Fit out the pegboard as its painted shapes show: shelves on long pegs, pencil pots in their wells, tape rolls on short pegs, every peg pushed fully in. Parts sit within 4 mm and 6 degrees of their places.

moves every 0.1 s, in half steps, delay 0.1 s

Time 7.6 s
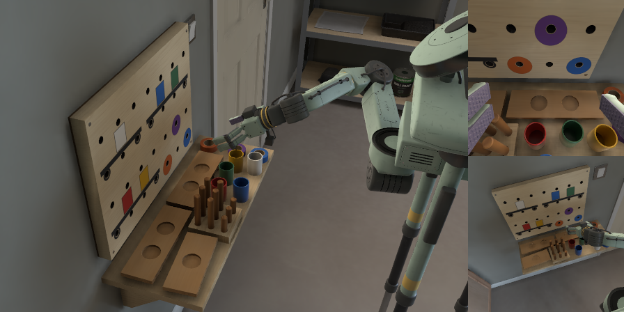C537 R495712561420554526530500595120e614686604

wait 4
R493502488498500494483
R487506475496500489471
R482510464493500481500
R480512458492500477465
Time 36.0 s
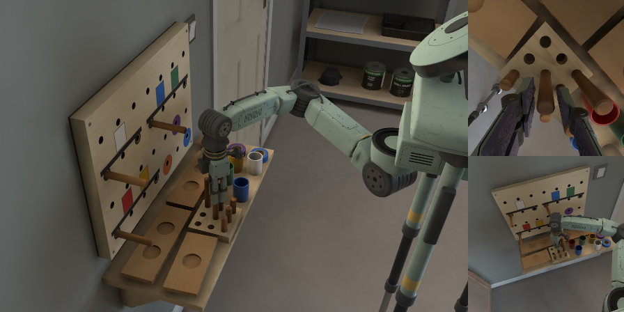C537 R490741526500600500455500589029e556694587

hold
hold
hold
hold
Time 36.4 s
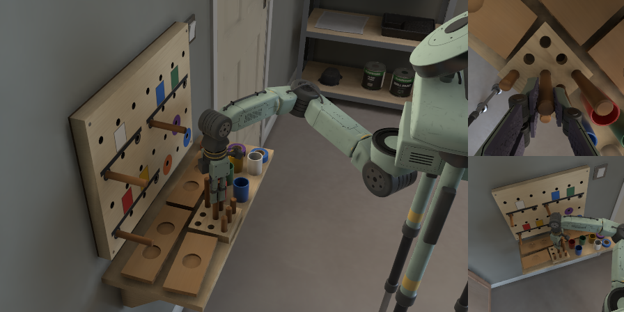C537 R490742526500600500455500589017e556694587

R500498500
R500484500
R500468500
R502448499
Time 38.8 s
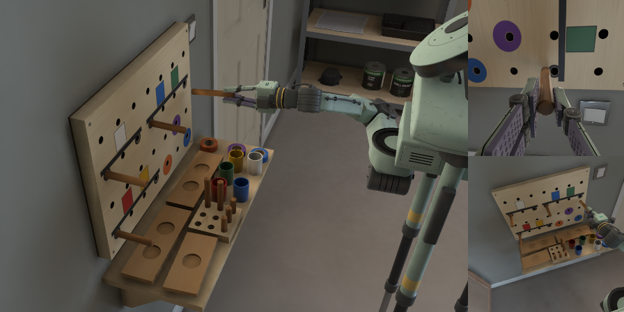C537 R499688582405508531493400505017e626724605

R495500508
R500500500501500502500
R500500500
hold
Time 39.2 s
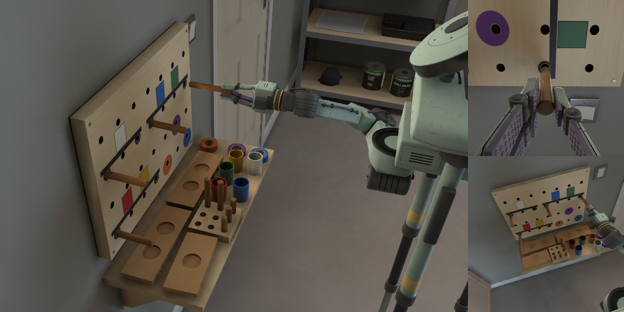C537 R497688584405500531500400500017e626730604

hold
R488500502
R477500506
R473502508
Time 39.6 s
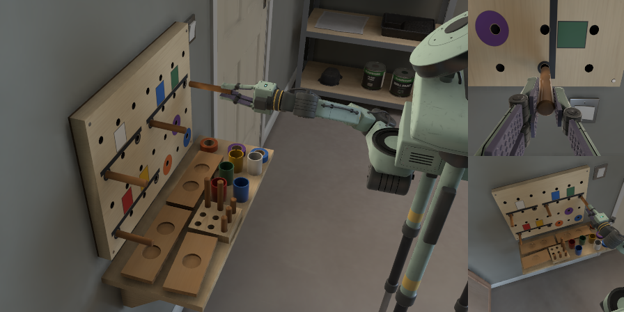C537 R497688584405500531500400500017e625730604

R476502509
R476500509
R472500510
R469500509e481490505
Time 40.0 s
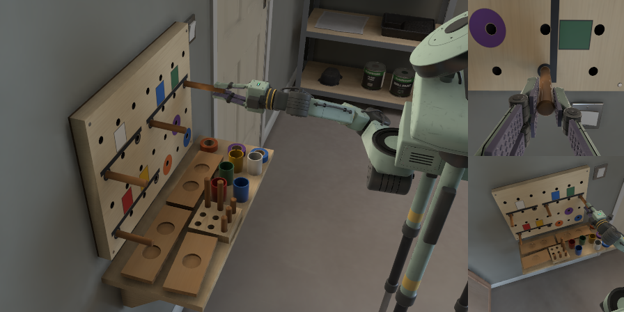C537 R492688586405500531500400500017e621730605

R469500509e481490505
R475498507e480494503
R481500507
R491500503
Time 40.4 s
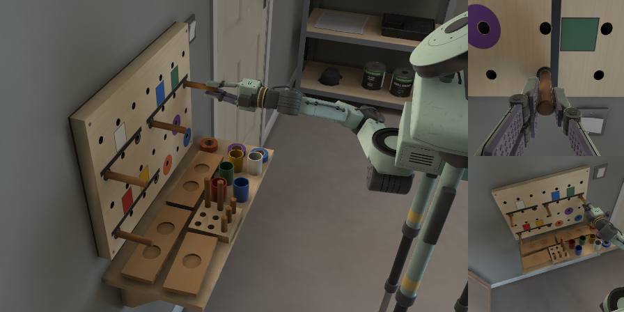C537 R486688588405500531500400500017e616728606

hold
hold
R497500503
R499500503500500500514
hold
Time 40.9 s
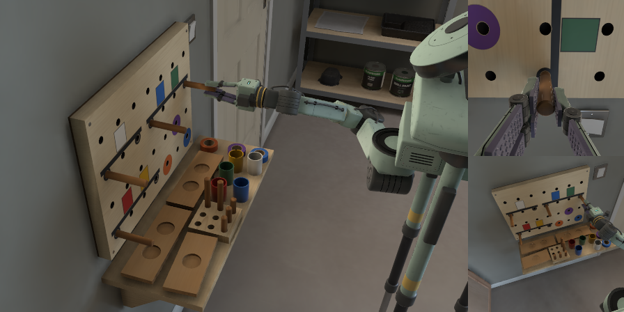C537 R485688588405500531500400500017e616728606

hold
hold
R504500499
R517500494
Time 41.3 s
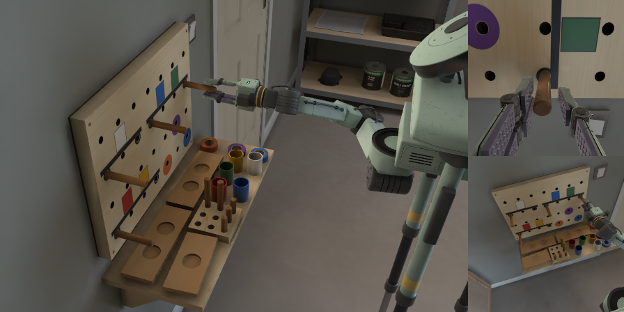C537 R485688588405500531500400500031e616728606

R533500490
R548500485
R553502481499498498500
R543514467494498483500
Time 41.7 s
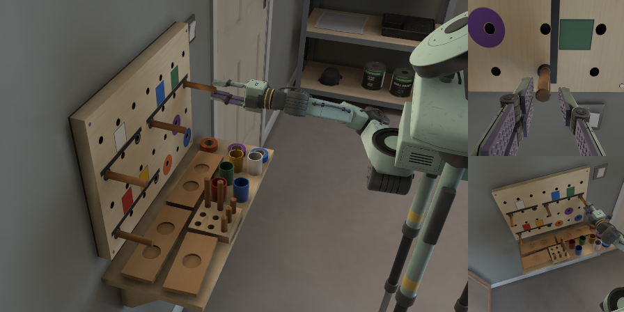C537 R492688586405500531500400500031e621729605

R531532450489500464500
R519552423483500447500
R510568407478500435500
R504572401478500429500e411364501
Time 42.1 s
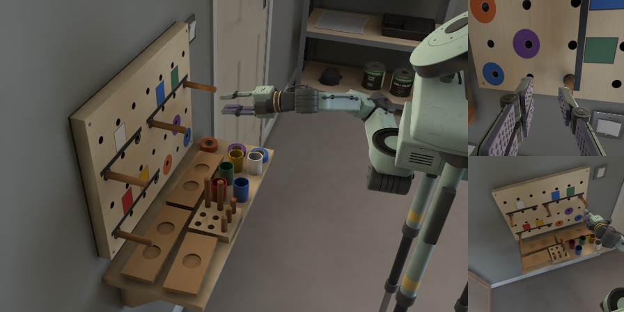C537 R498696574409529529473404509031e623716606

R498568407478500429500
R493562417477500432500
R488562421476500430500
R484560427476500430500
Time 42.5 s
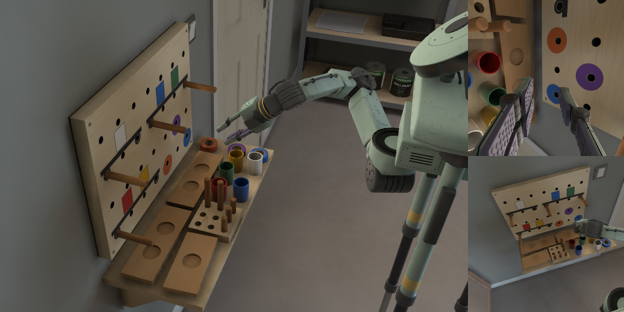C537 R498708557430568522435427521031e602693605

R485558429478500429500e375464456
R487558436477500432500e383486454
R490558444479500437500e394504454
R491550459484498450500e420512463
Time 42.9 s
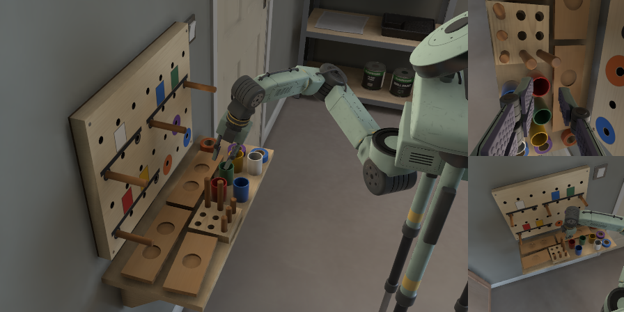C537 R495722541478597507407477530031e576685596

R494536472489500466500
R499518485493500481500
hold
hold
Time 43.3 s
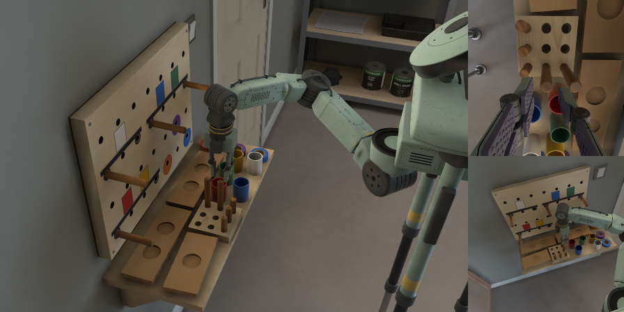C537 R494728536500600500405500530031e563688590

hold
R498518501
R498538501
R498556501500502500500
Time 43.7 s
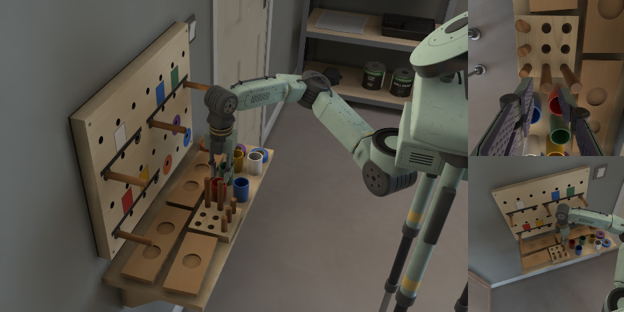C537 R494731536500600500405500530031e563689590

R498558501
R500544500e502518506
R500528500500500500469
hold
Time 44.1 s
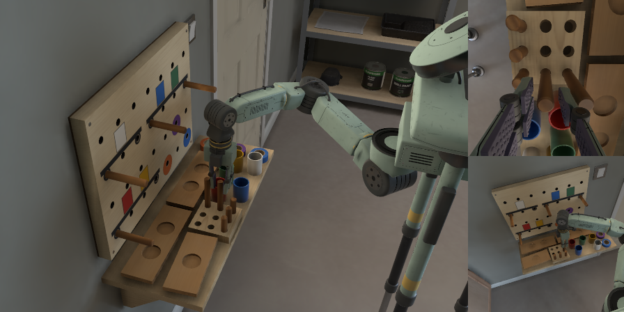C537 R494740536500600500405500531031e563694592

R500504500
R500500500
hold
hold
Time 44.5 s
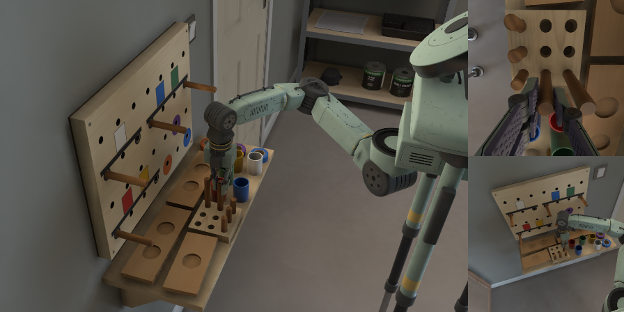C537 R494742536500600500405500531018e563695592

hold
hold
R500498500
R500484500
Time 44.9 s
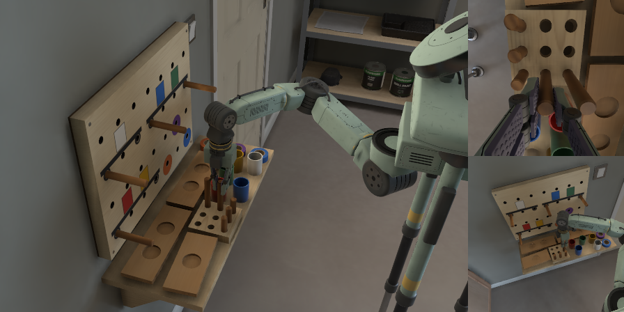C537 R494742536500600500405500531017e563695592

R500468500
R500448500
R499436496e498466490
R492446484e487466481
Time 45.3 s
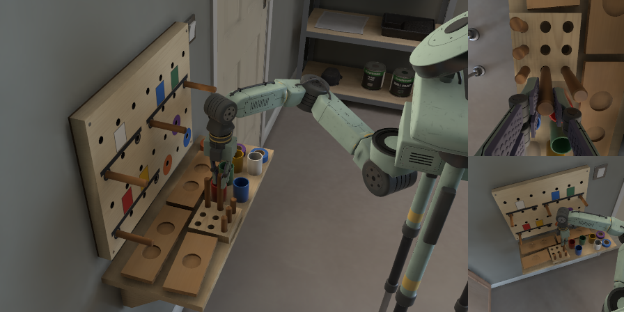C537 R494734536500600500405500531017e563692591

R483464470501500504500e479474478
R476488464507500519500e489484487
R474502469512500538500e510488503
R476510481518500555500e530490517
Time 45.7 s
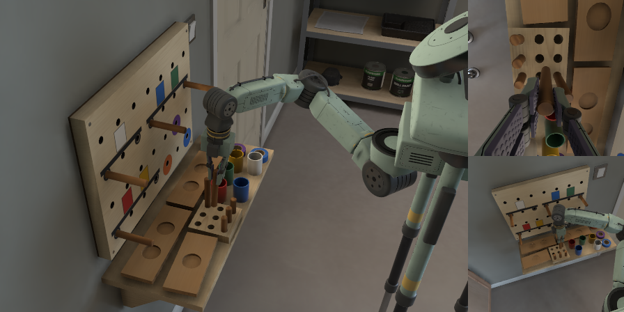C537 R491728531495600502405495531017e560687588

R479510489522500565500e541490523
R484510491521500569500e543494525
R484510491521498569500
R485512493522498571500
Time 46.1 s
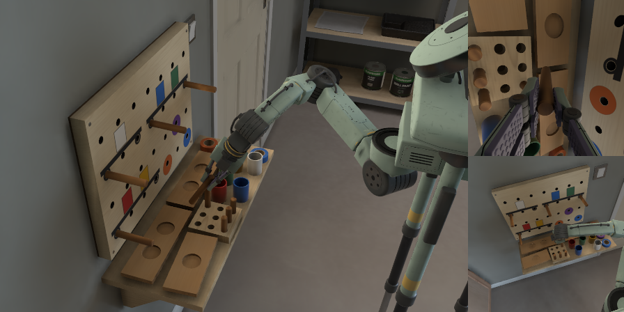C537 R486730528454587516417451527017e567684591

R485514495523500568500
R487516494523500568500
R485516495520500567500
R484518497520500567500
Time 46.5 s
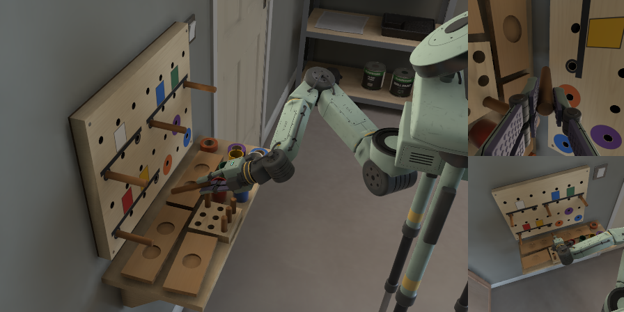C537 R483733526415545528457411514017e567687592

R484518502522500565500e444542476
R486516503516500550500e452536475
R489512504510500533500
R493508505506500517500
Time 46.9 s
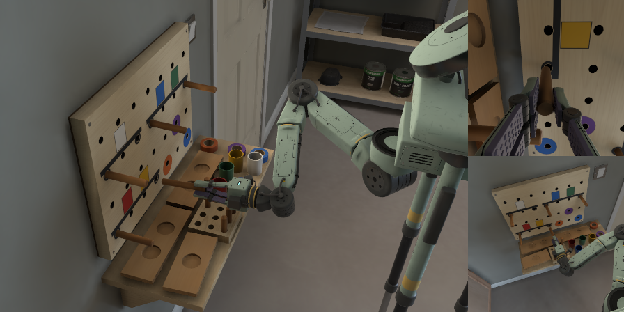C537 R480737527405508531493400502017e557695588

hold
hold
R500498500
hold
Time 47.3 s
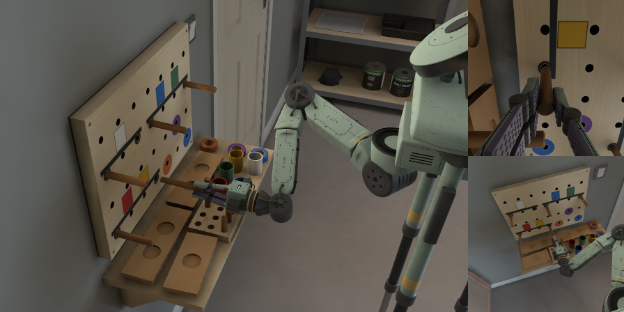C537 R479738527405500531500400500017e556697587

hold
R489500504
R477502508
R474502510499500498500
R477500508
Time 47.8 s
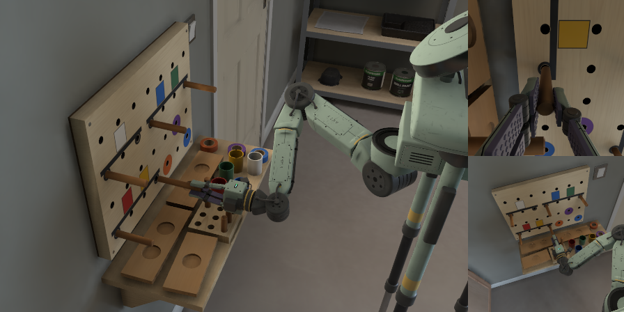C537 R476738528405500531500400500017e556697587

R476500509
R472500510
R469500509e496492495
R471500508
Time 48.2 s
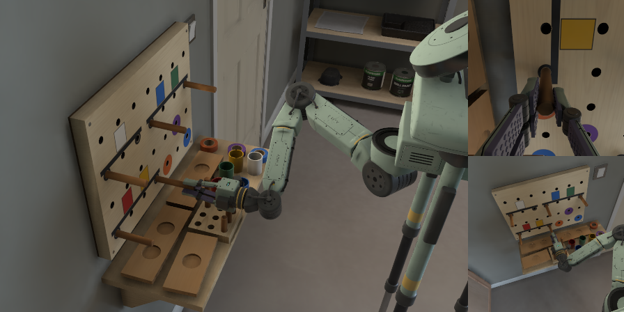C537 R470738530405501531499400500017e556697587

R475500507
R481500507
R489500504
hold
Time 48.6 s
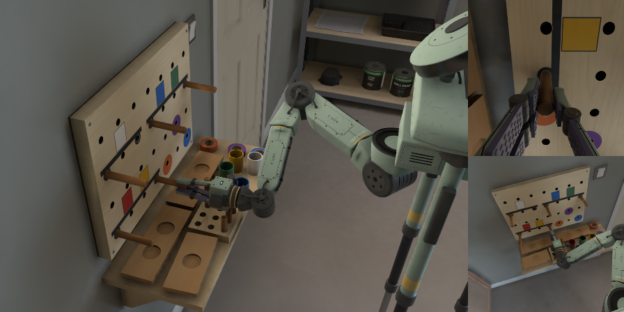C537 R466738531405501531499400500017e555697587

hold
R496500501
R499500503500500500514
hold
hold
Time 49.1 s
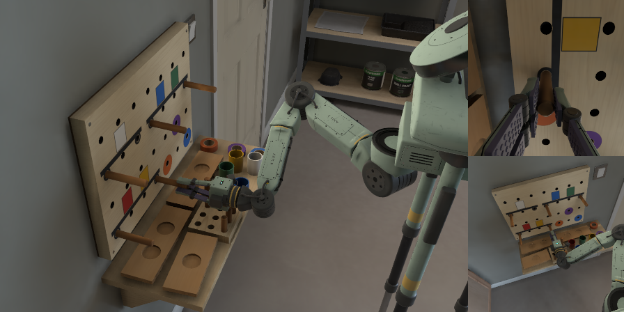C537 R466738531405501531499400500018e556697587

hold
hold
hold
R504500499
R517500494
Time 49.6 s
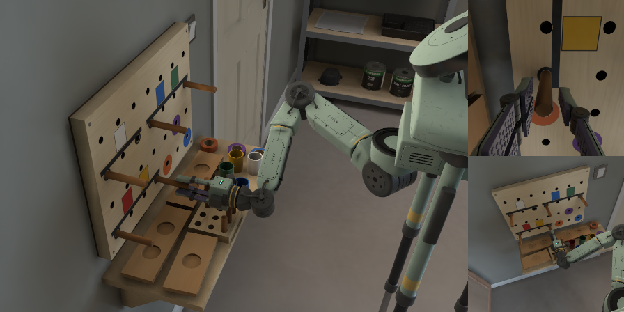C537 R466738532405501531499400500031e556697587

R532500488
R548500485e499496498
R552502479499500498503e497498499
R535510462495500481500e492500495
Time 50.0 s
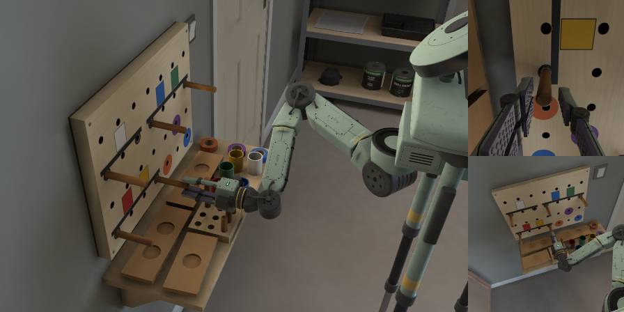C537 R472738529405501531499400500031e556697587

R515520443487500458500e481502483
R493526424482500439500e466502470
R476528413478500429500e453504458
R463530416477500425500e448508451
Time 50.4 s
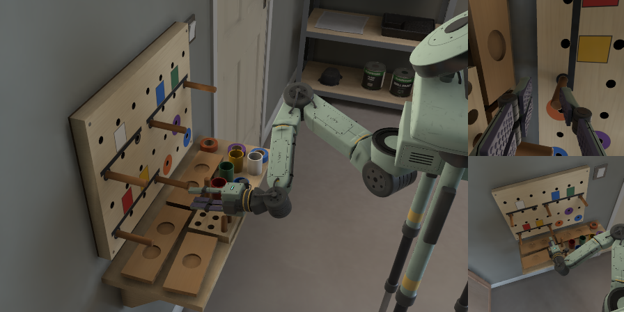C537 R476741519409528530473404508034e552697584

R455528425474500422500e448508447
R450530433473500420500
R446534441474498422500
R445538443475498426500
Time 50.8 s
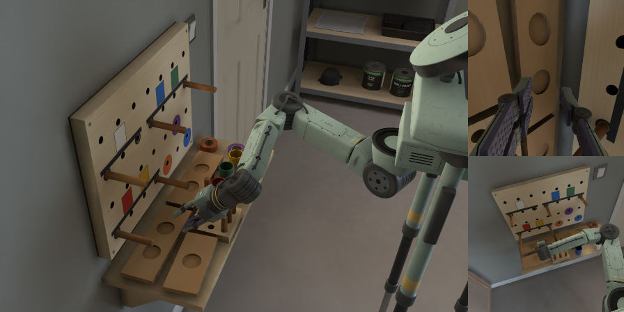C537 R467747503438575521428434523034e541699573

R448542447477500432500
R460540455482500445500
R473534467485500459500
R485522482492500477500
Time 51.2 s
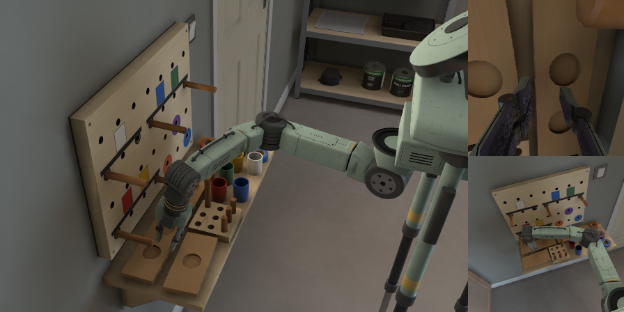C537 R457755491482598507406480529034e529705554

R494510496497500492500
hold
hold
R498512501
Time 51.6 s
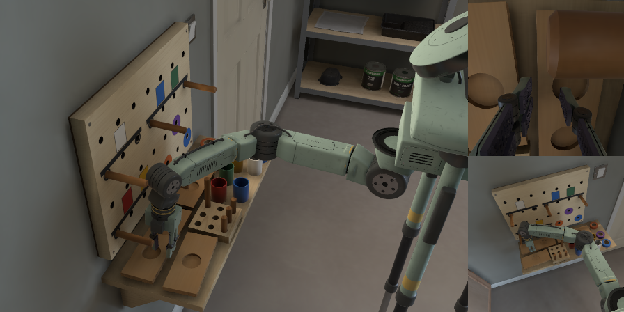C537 R455758489492600503405492529034e526708548

R497524499e500506500
R499530498e501508502
R500526500
R500518500
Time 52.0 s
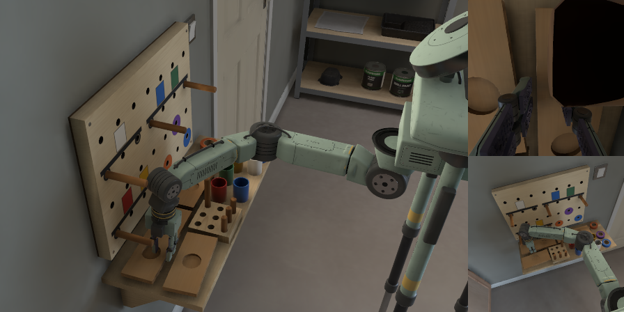C537 R455761488492600503405491530034e526709548

R500512500500502500466
R500504500
hold
hold
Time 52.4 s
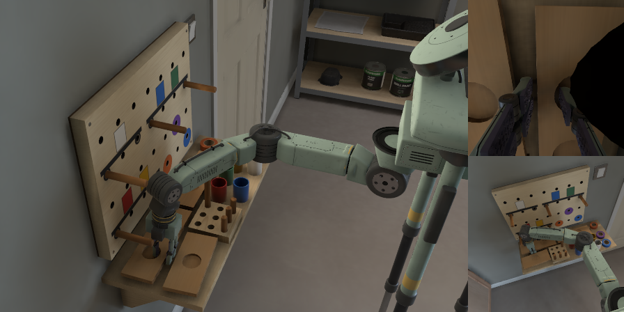C537 R455765488492600503405491530030e526711548

hold
hold
hold
hold
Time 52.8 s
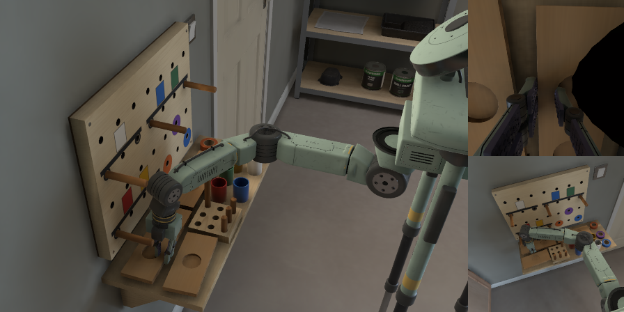C537 R455765488492600503405491530020e526711548

R500496500
R500480500
R500460500
R500448500
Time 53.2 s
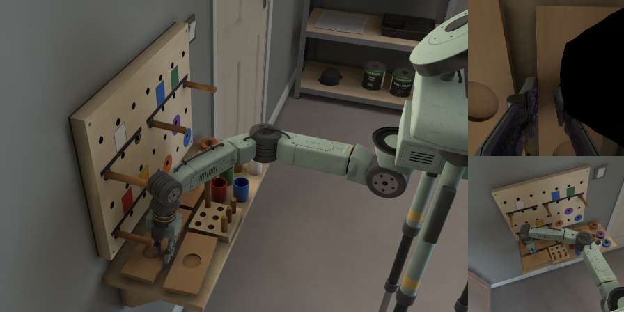C537 R455764488492600503405492530020e526710548

R500452500501498502500
R500468500
R504484499
R526484490e507488512
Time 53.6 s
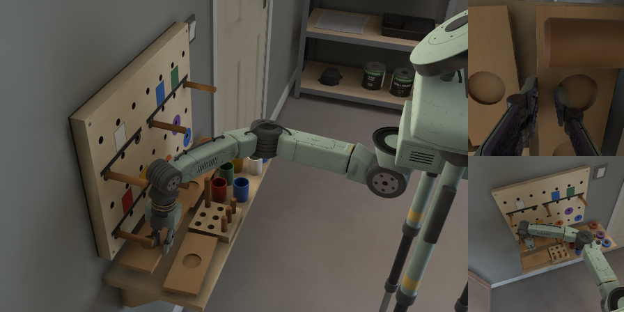C537 R455755488491600503405491530020e526706548

R553472483e510482522
R584456473e515476531
R603446467e514474527
R601434467e513464519
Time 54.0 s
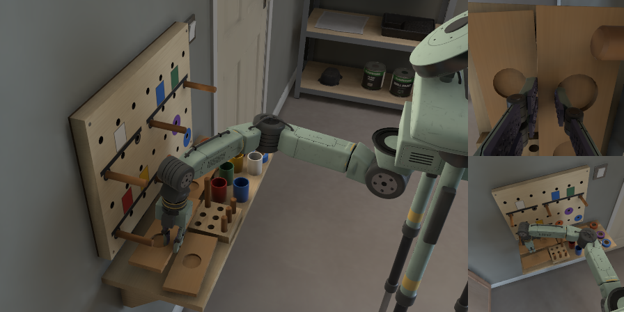C537 R465749485491600502405490530020e528703552

R583418472502500499500e516432509
R541410485502502499500e513424495
R496408500503502501500e509434484
R447430517e499462475
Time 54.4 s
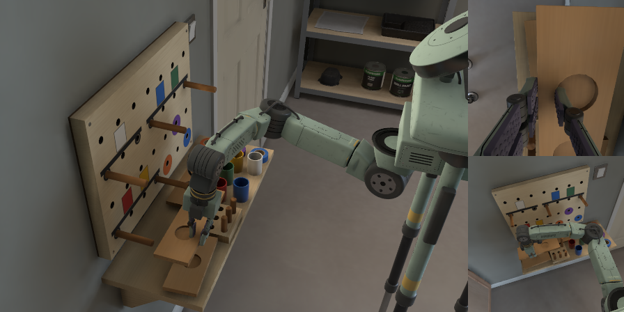C537 R481734480490599503405490530020e531691555

R416458531e493482470
R400490541e486502469
R403508542e487506471
R427514533
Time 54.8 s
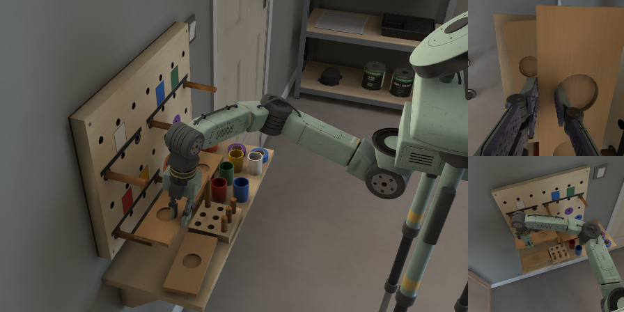C537 R466724485491600503405490530020e530687549

R454510521
R477506508
hold
hold
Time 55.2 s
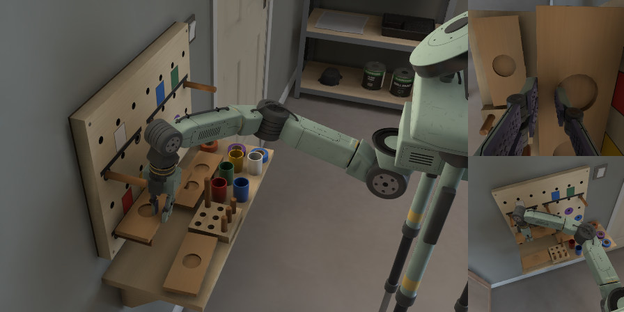C537 R455726490490599503405490531020e528688545

hold
R498508501
R494516502
R491518503
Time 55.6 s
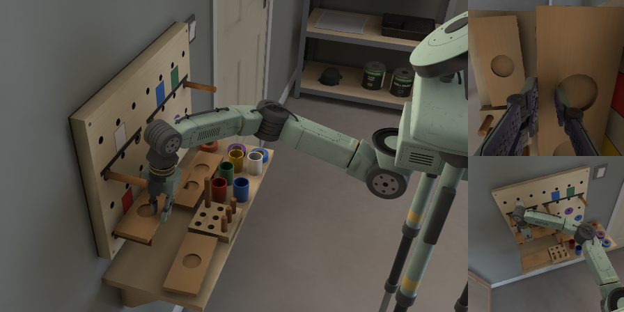C537 R455727490490599504405489531020e528689545

R491512503
R494506502
R496504501
hold
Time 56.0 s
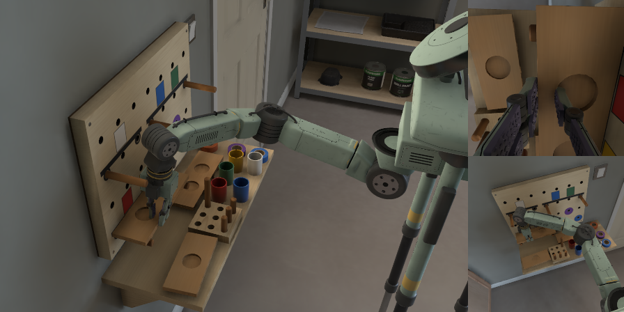C537 R453730491490599503405489531020e527691545

hold
R500502500500500500513
hold
hold
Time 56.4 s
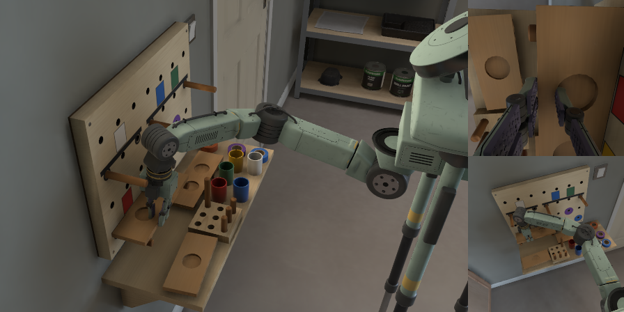C537 R453730491490599503405489531021e527691545

hold
R500496500
R502478499
R510462503
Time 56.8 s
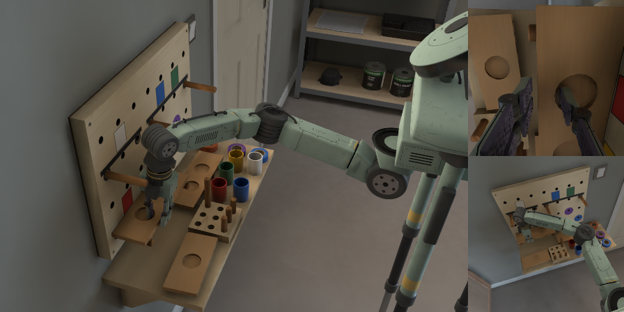C537 R453730491490599503405489531033e527691545

R531466521e515480531
R554482548501500497497e530486566
R578496578499500496500e549498604
R594502600498500494500e566500621
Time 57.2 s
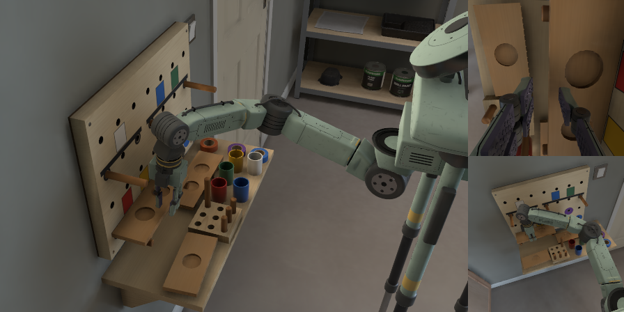C537 R461724497490599504405490530030e531687551

R600504610497500492500e587482621
R597506613497500492500e594486610
R579508622498502490500e588504595
R555512620496500489500e578504574
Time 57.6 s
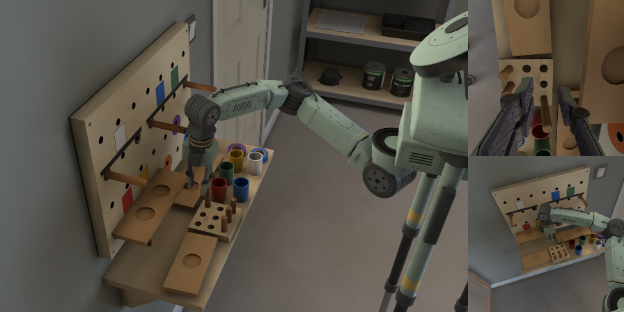C537 R479725517493600502405492531030e547685575

R521518599496500489500e556490543
R499520573e529494521
R490514538500500496500
R495508515
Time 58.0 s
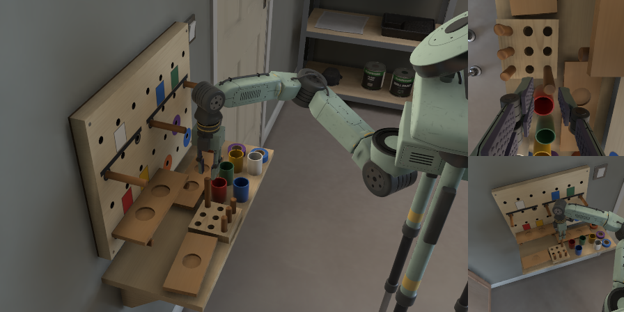C537 R484728538499600500405499531030e559685586

hold
hold
R499518498
R499536498
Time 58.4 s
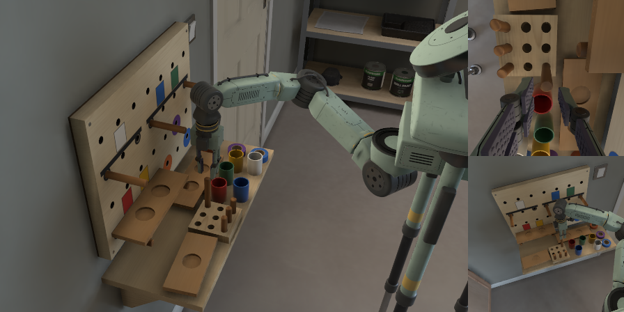C537 R484729539500600500405500531030e559686587

R497552499
R498556501e501524508
R500546500e503520508
R500528500500500500470e501510504
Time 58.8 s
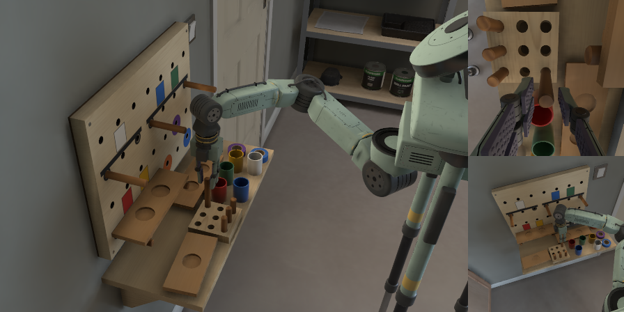C537 R484740539500600500405500531030e559691588

hold
R500502500
hold
hold
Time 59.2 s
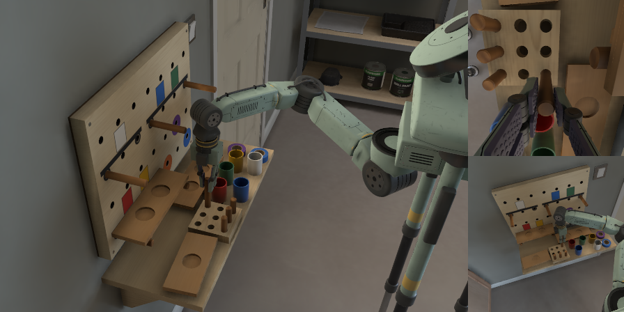C537 R484742539500600500405500531018e559692588

hold
hold
hold
R500498500
